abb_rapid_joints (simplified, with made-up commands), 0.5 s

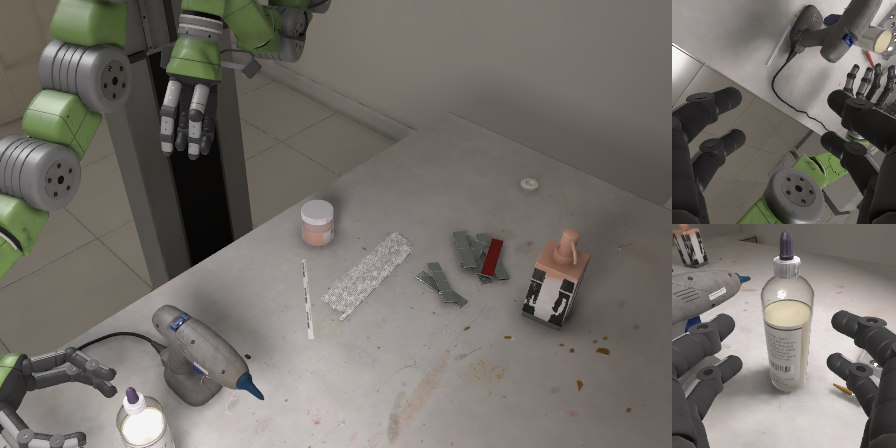R joints 66 25 25 32 121 -127 34, 485 -526 123, 77 60 -21, 61 -79 0, 70, tips 18 -43 146, 18 43 147, -18 43 147, -18 -43 147. L joints -62 -18 86 69 53 -136 -113, 304 -227 281, 22 -45 -87, 63 -62 48, 62, tips 18 39 147, 18 -39 146, -18 -39 147, -18 39 146. Torso joints 654. Camera 989 -619 782, -53 54 -65, 71 70 0
T_ROB_R: MoveAbsJ [66.2,24.9,24.9,32.3,120.7,-127.0,34.4], v10, fine, tool0;
T_ROB_R: g_MoveTo 70.4;
T_ROB_R: Set_thumb [18.4,-43.4,146.1];
T_ROB_R: Set_index [18.4,43.0,146.8];
T_ROB_R: Set_middle [-18.4,42.9,146.7];
T_ROB_R: Set_ring [-18.4,-43.0,146.5];
T_ROB_L: MoveAbsJ [-61.6,-18.0,85.8,69.5,52.7,-136.4,-113.3], v10, fine, tool0;
T_ROB_L: g_MoveTo 62.4;
T_ROB_L: Set_thumb [18.2,39.3,146.6];
T_ROB_L: Set_index [18.4,-39.1,146.5];
T_ROB_L: Set_middle [-18.4,-39.2,146.8];
T_ROB_L: Set_ring [-18.4,38.9,146.2];
Set_torso [653.9];

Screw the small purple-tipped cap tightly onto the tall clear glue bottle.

T_ROB_R: MoveAbsJ [66.6,12.4,44.4,43.8,115.6,-136.8,54.8], v200, fine, tool0;
T_ROB_R: g_MoveTo 90.6;
T_ROB_R: Set_thumb [18.4,-54.4,146.8];
T_ROB_R: Set_index [18.4,54.3,146.8];
T_ROB_R: Set_middle [-18.4,54.3,146.7];
T_ROB_R: Set_ring [-18.4,-54.3,146.5];
T_ROB_L: MoveAbsJ [-61.5,-17.8,85.7,69.3,52.7,-136.4,-113.4], v10, fine, tool0;
T_ROB_L: g_MoveTo 62.9;
T_ROB_L: Set_thumb [18.2,39.6,146.7];
T_ROB_L: Set_index [18.4,-39.5,146.5];
T_ROB_L: Set_middle [-18.4,-39.6,146.8];
T_ROB_L: Set_ring [-18.4,39.2,146.3];
